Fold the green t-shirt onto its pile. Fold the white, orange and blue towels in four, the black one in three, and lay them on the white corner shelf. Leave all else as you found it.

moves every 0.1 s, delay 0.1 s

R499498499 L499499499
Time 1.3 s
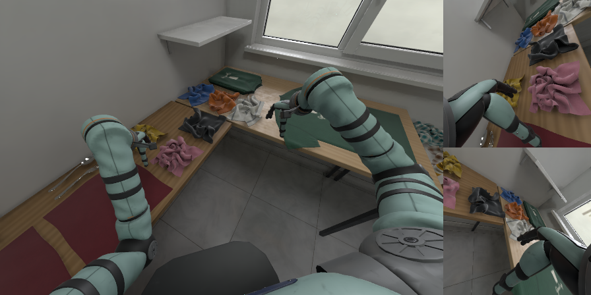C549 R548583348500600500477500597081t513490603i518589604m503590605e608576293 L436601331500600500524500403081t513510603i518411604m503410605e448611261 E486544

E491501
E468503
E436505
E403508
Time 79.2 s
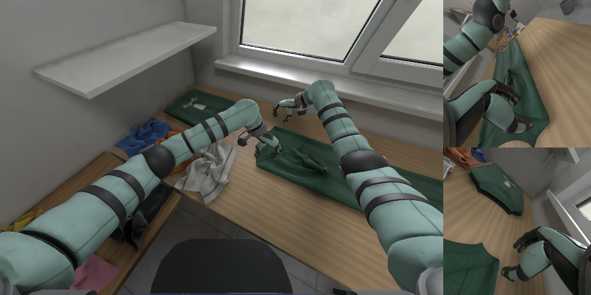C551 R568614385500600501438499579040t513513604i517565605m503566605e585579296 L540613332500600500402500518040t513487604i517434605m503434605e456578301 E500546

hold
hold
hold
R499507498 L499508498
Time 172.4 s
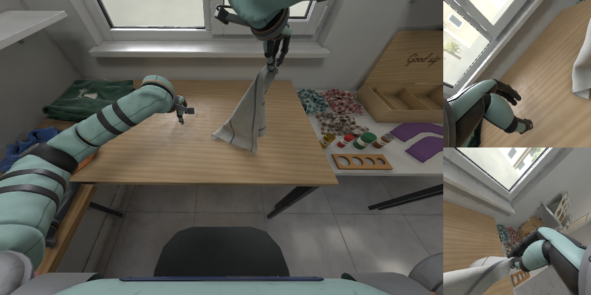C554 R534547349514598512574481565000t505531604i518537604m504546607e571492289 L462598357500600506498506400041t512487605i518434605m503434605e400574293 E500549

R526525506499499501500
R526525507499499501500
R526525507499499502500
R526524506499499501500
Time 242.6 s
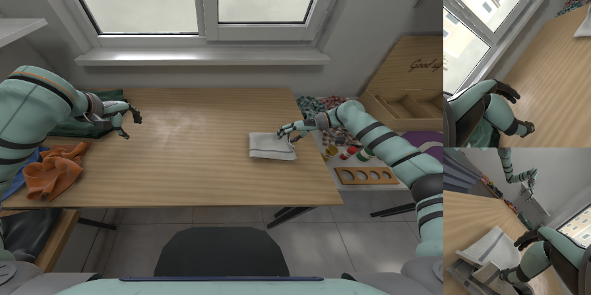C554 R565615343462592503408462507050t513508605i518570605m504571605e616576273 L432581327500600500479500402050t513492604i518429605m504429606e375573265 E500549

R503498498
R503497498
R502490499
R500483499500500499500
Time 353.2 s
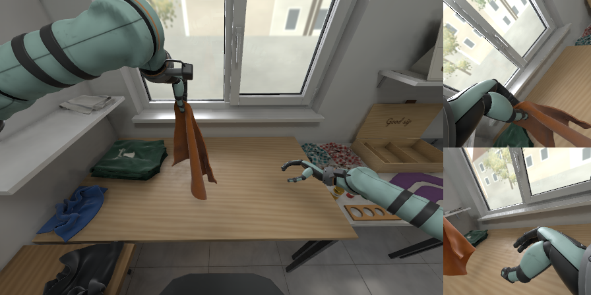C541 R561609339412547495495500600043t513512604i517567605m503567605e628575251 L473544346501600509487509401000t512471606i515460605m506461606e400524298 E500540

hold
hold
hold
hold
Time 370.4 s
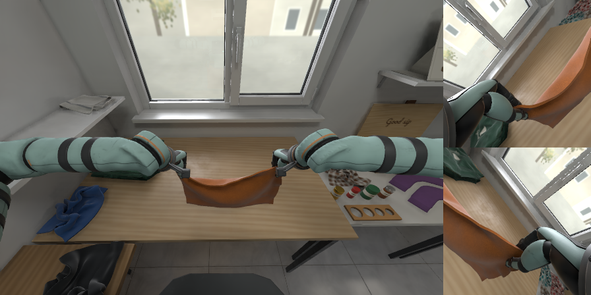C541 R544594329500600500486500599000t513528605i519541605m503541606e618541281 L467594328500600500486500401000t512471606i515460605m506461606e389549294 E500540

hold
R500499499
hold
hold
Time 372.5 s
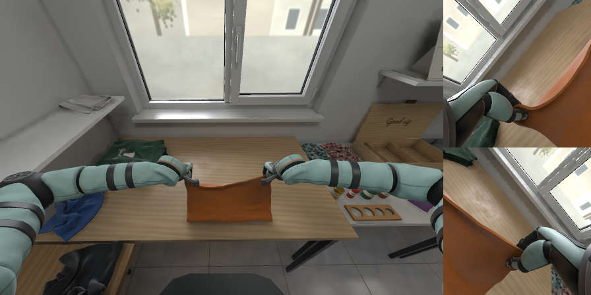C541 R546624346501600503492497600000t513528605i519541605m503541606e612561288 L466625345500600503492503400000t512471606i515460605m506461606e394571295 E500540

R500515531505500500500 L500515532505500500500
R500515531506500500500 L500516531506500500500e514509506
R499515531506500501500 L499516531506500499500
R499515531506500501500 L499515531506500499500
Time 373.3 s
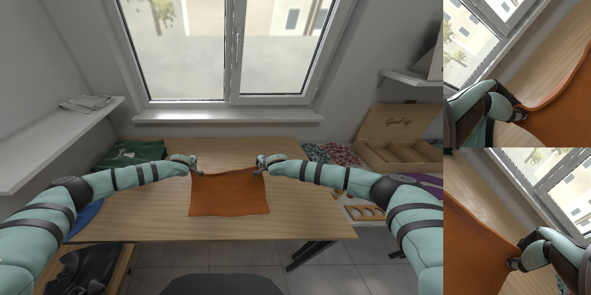C541 R546641374499598518492482598001t513528605i519541605m503541606e599575295 L466641374501598518492518402000t512471606i515460605m506461606e407581299 E500540

R500518530506500500500 L499517530506500500500
R499518530506500501500 L500517529506500500500
R499516526506500501500 L500516526506500499500
R500513522505500500500 L500513522505500499500
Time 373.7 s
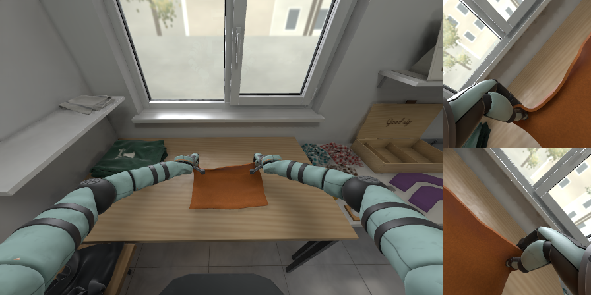C541 R546650388498597525492475597000t513528605i519541605m503541606e586582299 L466650388502597525492525404000t512471606i515460605m506461606e419586301 E500540

R500509516504500500500 L499510516504500500500
R500506511503500500500 L499506511503500500500
R500502506 L500501506
hold
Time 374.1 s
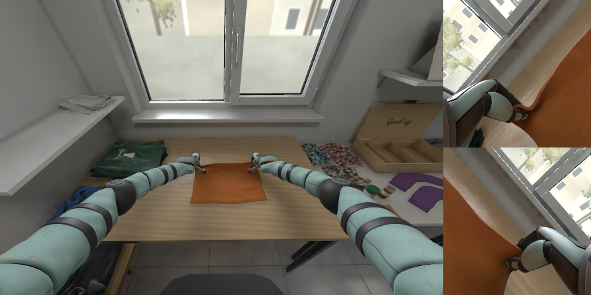C541 R546656396498596529492471595000t513528605i519541605m503541606e574586300 L466656396502595530492530405000t512471606i515460605m506461606e430588302 E500540

L500497499501500500500
R499497498501500500500
L500498498
R500498498
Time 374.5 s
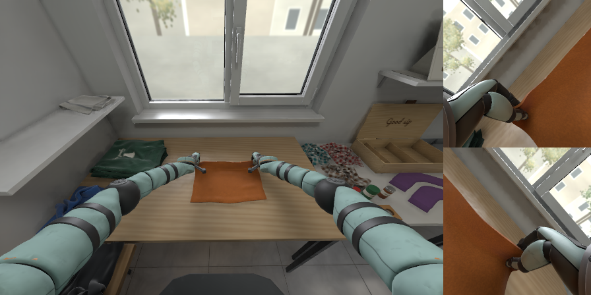C541 R546656397498595530492470595000t513528605i519541605m503541606e573586301 L466656397503595531492531405000t512471606i515460605m506461606e432588302 E500540

hold
hold
L500497498
R500497497 L501497498
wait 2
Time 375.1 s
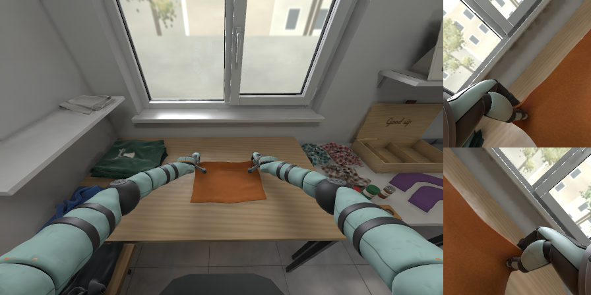C541 R546656397498595531492469595000t513528605i519541605m503541606e574587301 L466656397503595531492531405000t512471606i515460605m506461606e432588302 E500540

hold
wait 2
R500494495501500500500 L500494495501500500500
R500489492502500500500 L500489491502500500500
R500485488503500501500 L499485486503500500500e475498496
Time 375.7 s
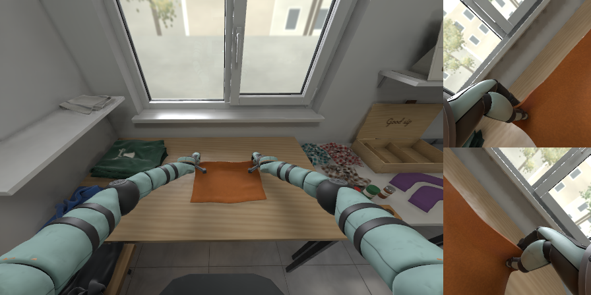C541 R546655396498595531492469595000t513528605i519541605m503541606e575587300 L466655396502595531492531405000t512471606i515460605m506461606e430588302 E500540

R500483484504500501500 L499483481504500499500e472499494
R500482480504500501500e527500489 L499483476504500499500
R500484476504500501500e526501487 L499484472504500500500
R501489473505500500500e523506484 L499489469505500500500
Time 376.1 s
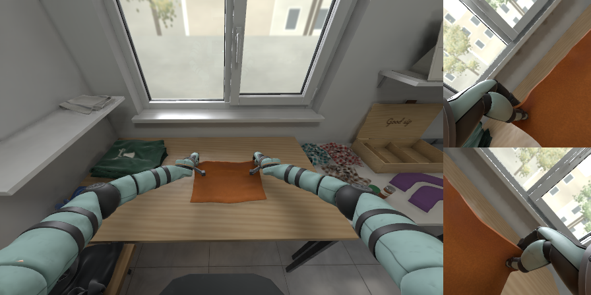C541 R546648390497593536492464593000t513528605i519541605m503541607e587587295 L466648389503593536492536407000t512471606i515460605m506461606e417589299 E500540

R501493472505500500500 L500493468505500499500
R500498472504500501500 L500498468505500499500
R501502472504500501500 L499502467504500500500
R501507472505500500500 L499506468504500500500
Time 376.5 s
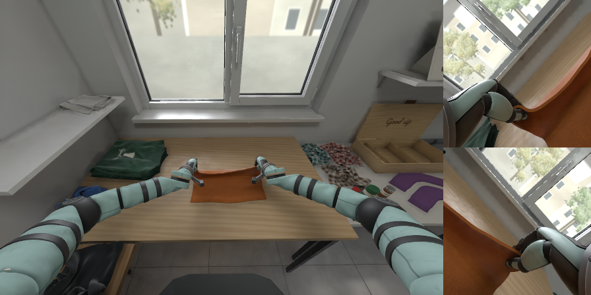C541 R546645379497590543493457590001t513528605i519541605m503542607e597590287 L466645376504590543493543410000t512471606i515460605m506461606e407594291 E500540

R500511474505500500500 L500511470505500500500e491514481
R500515476504500501500e504515482 L500515471505500499500
R500518477504500501500e502515483 L499518473504500499500
R500518481504499500500 L499519478504500500500
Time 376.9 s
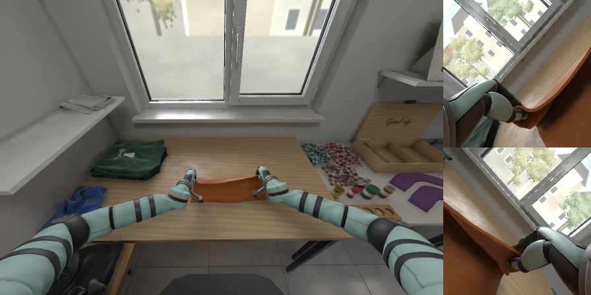C541 R546650368496587549493451587000t513528605i519541605m503542607e601597278 L466650362504587549493549413000t512471606i515460605m506461606e402600282 E500540

R500517485504499500500 L500518483504500500500
R500514489503500500500 L500514488
R500510492502500500500 L500511491502500500500
R500505496 L500505495
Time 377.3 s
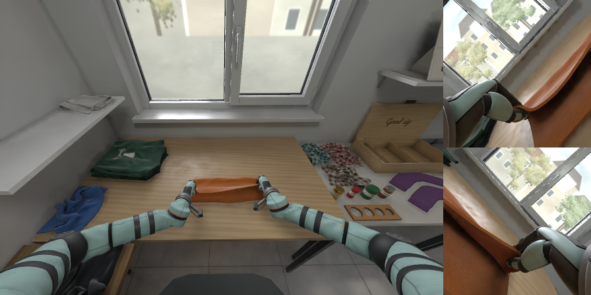C541 R547658361496585553492447584000t513528605i519541605m503542607e600604272 L466658355504584553493554416000t512471606i515460605m506461606e403606275 E500540

hold
hold
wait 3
R500498500 L499499500
hold
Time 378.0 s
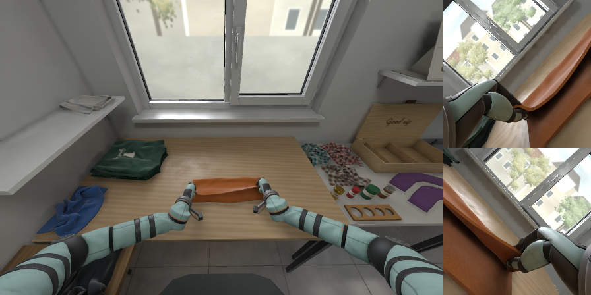C541 R546659360496584554492446584000t513528605i519541605m503542607e600605271 L466659354504584554493555417000t512471606i515460605m506461606e403607274 E500540

R500499500
hold
hold
hold
R500499497501500500500 L501499496501500500500
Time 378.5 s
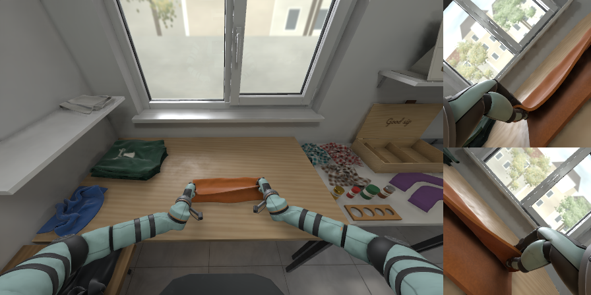C541 R547660361496584554492446584000t513528605i519541605m503542607e600605271 L465659354504584554493555417000t512471606i515460605m506461606e403607274 E500540

R501499496502500501500 L502500494502500500500
R501499496503500501500 L502500493502500500500
R501500497503500500500 L502500493502500500500
R500500498
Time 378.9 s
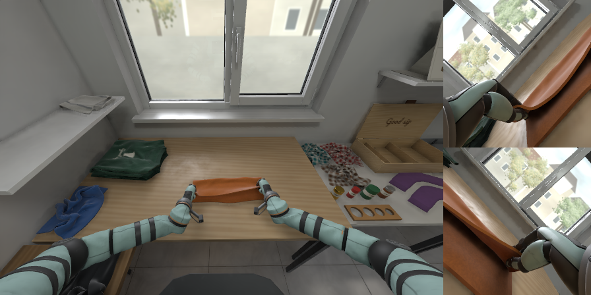C541 R547660360495582557493443582000t513528605i519541605m503542607e600606269 L466660352504582556493557418000t512471606i515460605m506461606e403608273 E500540

hold
hold
hold
R500497498i497486494 L500498499i502511495
R500496498t501514495i498494497m501499497 L500497499t502483494i502504498m497500498
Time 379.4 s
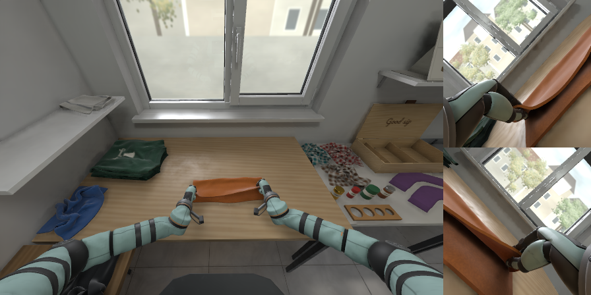C541 R547660360495582557493443582000t513528605i519541605m503542607e599606269 L467660352504582557493557418000t512471606i515460605m506462606e404609272 E500540

Rt500499498i499510500m500513500 L500496498t501500498i503491501m498488500
R500497498t500488499i500519501m500519499 L499496497t501512499i503479501m499477501
R500496495t500485500i500522500m500516499 L499497496t500516499i502483500m500481500
R500496493i500515499m500512499 L500497494i501484499m500485499
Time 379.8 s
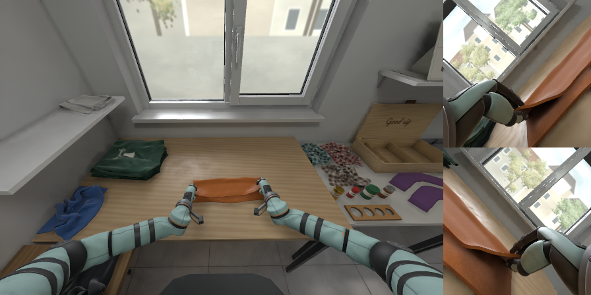C541 R547659359495582557493443582019t513523604i518554606m503556606e600606269 L466659351504582557493557418017t513476605i517446606m504446606e403609272 E500540

R500496492t500494500i500506499 L500496491t500506499i500493499m499494499
R501497491m500503500 L499496490
R501497489 L499497489e495498497
R501497488 L499497488
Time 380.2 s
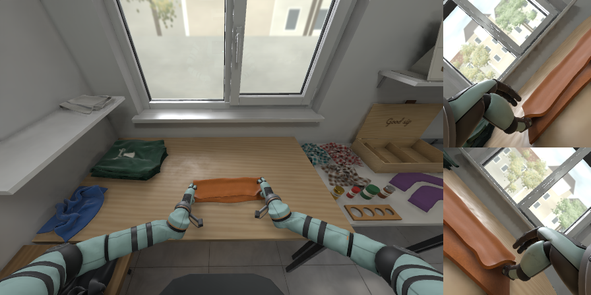C541 R547658355495582557493443582036t513515604i518564605m503564605e602606266 L466658348504582557493557418036t513485604i518436605m503437605e402609270 E500540

R501496488e506498495 L499497488
R501497487e506498494 L499497487
R501497485e505500492 L499497485
R501496486e506499492 L499496486
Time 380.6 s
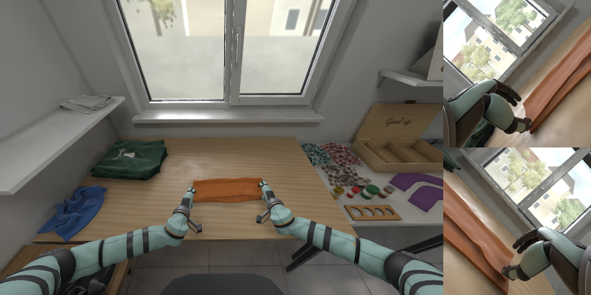C541 R548658350495582557493443582037t513515604i518564605m503564605e604606263 L466657342505582557493557418036t513485604i517436605m503437605e399609267 E500540

R500491490498499500500 L498491490498501500500
R499486494495498499500 L497484494495501500500
R498480496492496499500 L495477497492500500500
R496476496490495499500 L492472497490501501500
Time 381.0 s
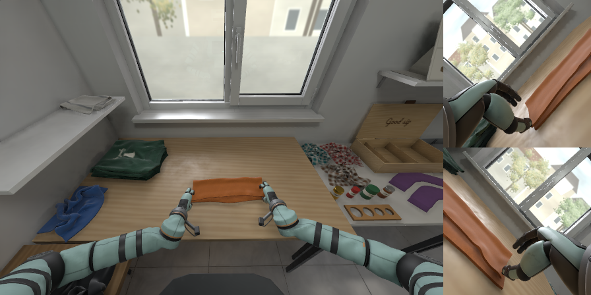C541 R548653346495585553490447584037t513515604i518564605m503564605e608603262 L465653339505585552492553415036t513485604i517436605m503437605e396608266 E500540

R494477497489492498500 L489469496489502501500e481476510
R491481499489489497500 L486468497489502501500e480472512
R486485500490487497500 L482470498489502502500e480470509
R482487500491486497500 L479473498490502502500e479467507
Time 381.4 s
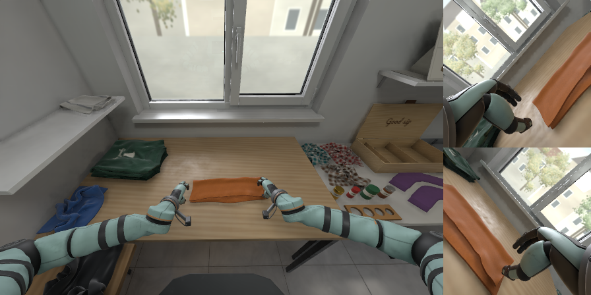C541 R544645345492592537477462589037t513515604i518564605m503564605e613592269 L459640337504593538489538408036t513485604i517436605m503437605e388598269 E500540

R477488500492486497500 L477474499491502501500
R474490501492486496500 L476476499490502501500
R473492501492486496500 L476477500490502501500
R473494500492486497500e484475530 L477478500490502501500
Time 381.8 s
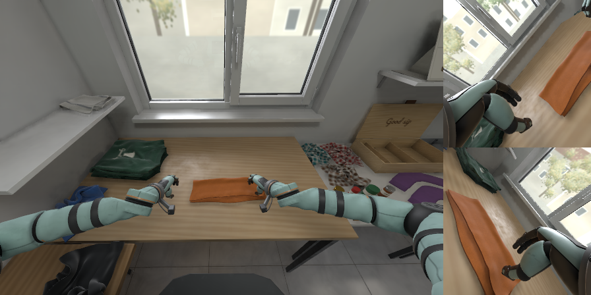C541 R534641345490597524456475586037t513515604i518564605m503564605e611581280 L449629336503597523485524404036t513485604i517436605m503437605e379583271 E500540

R474496500493485497500 L481479499491502501500
R475498500494485497500 L484480498493501501500
R475499499495484497500 L486481497494501501500
R475499499496484497500 L487482497495501501500
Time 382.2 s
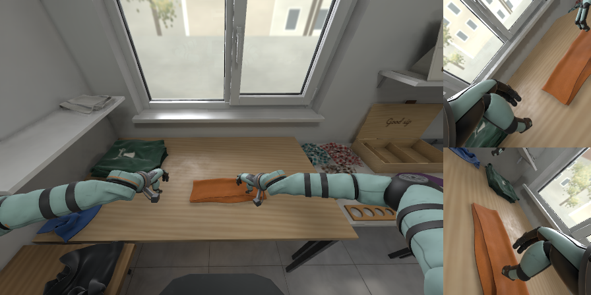C541 R522641345491599512436485576037t513515604i518564605m503564605e604572292 L441621335502599511482512402036t513485604i517436605m503437605e373568270 E500540

R474501499497484496500 L488483497496501501500
R474502499497485496500 L489485496495501501500
R476503500497486497500 L491486497496501501500
R479503500497488498500 L493488497496501501500
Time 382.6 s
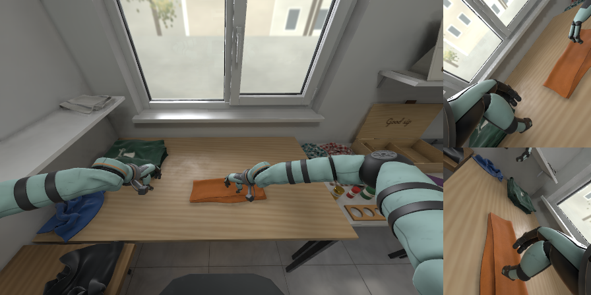C541 R511642345495600505419493559037t513515604i518564605m503564605e592563303 L436614334501600504481504402036t513485604i517436605m503437605e371559268 E500540

R484503499498491498500 L495491497497501501500
R489502499499493498500 L498494498498501500500
L500496498
hold
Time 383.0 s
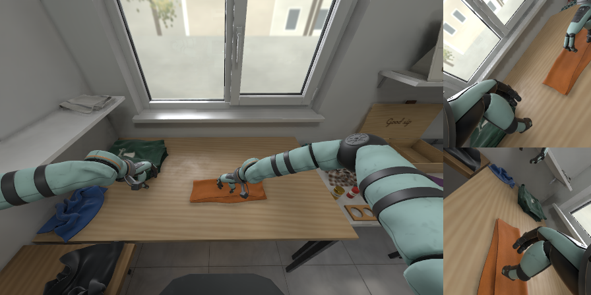C541 R504644345497600502412497547037t513515604i518564605m503564605e579556309 L434612333500600500479500402036t513485604i517436605m503437605e370554266 E500540

hold
hold
hold
hold
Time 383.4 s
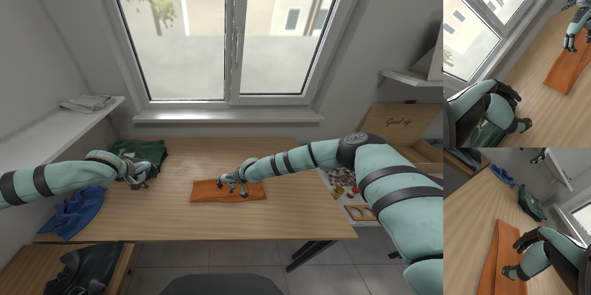C541 R504644345497600502412497548037t513515604i518564605m503564605e578555309 L434612333500600500479500402036t513485604i517436605m503437605e370554266 E500540

hold
R500499498
hold
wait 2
B502504500
